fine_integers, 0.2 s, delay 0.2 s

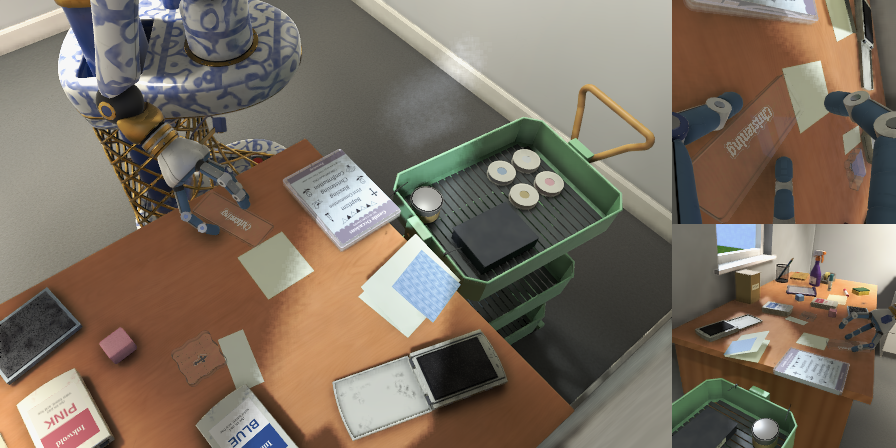R 105 -435 44, 66 -46 -59, -25 -88 40, 79, tips 0 -48 146, 41 23 147, -41 24 147. Camera 258 -1012 819, 3 57 -82, 100 -5 0
10509,-43521,4400,24359,-1065,10472,7928,0,-4784,14636,4120,2341,14666,-4132,2383,14665

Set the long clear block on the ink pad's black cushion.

10580,-43707,3427,24325,-1159,10427,7435,0,-4573,14689,3928,2291,14630,-3947,2302,14619
